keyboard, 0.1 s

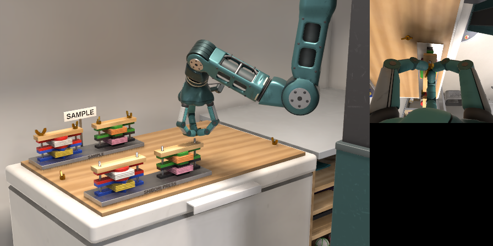R 28 496 1610, 0 100 0, 22 -1 -98, 9, tips 0 -16 137, 9 5 136, -10 6 137. Base. Camera 618, 0 27 96, 100 1 0

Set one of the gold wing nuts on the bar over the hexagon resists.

> x9 index 1 0 0
